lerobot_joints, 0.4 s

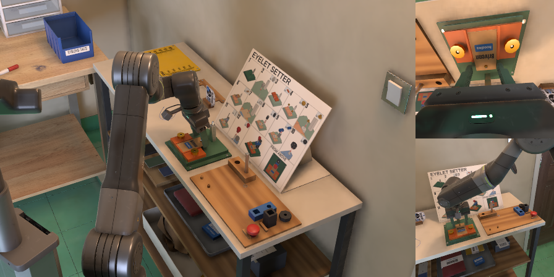R joints -29 50 68 -12 55 60, 656 220 49, 19 -9 -98, 41 91 0, 57. Torso joints 425. Base. Camera -493 -709 1136, 63 50 -59, 62 -79 0
{"j1.pos": -29.5, "j2.pos": 49.8, "j3.pos": 68.3, "j4.pos": -12.1, "j5.pos": 55.0, "j6.pos": 60.1, "grip.pos": 52, "t1.pos": 424.8, "forward.pos": 0.0, "left.pos": 0.0, "turn_left.pos": 0.0}

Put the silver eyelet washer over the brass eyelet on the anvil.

{"j1.pos": -26.7, "j2.pos": 45.8, "j3.pos": 69.8, "j4.pos": -11.0, "j5.pos": 60.2, "j6.pos": 69.0, "grip.pos": 52, "t1.pos": 424.8, "forward.pos": -0.1, "left.pos": -0.1, "turn_left.pos": 0.0}
